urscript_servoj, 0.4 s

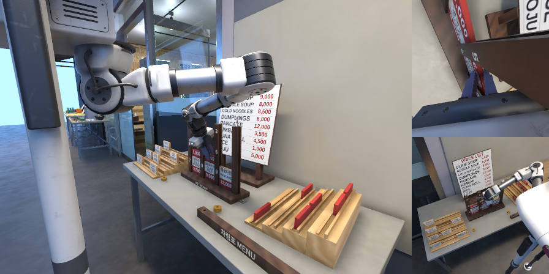R joints 40 97 -106 132 -121 75 8, 659 139 143, 43 1 -90, 90 1 43, 16. Torso joints 655. Base. Camera 131 -537 391, 59 79 -18, 80 -60 -1
servoj([0.7040, 1.7007, -1.8534, 2.2977, -2.1199, 1.3054, 0.1359])
rq_move(218)
set_torso([0.655])
set_base([0.000, 0.000, 0.0000])

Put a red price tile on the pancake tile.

servoj([0.7032, 1.6987, -1.8582, 2.2926, -2.1279, 1.3055, 0.1355])
rq_move(183)
set_base([0.000, 0.000, -0.0001])
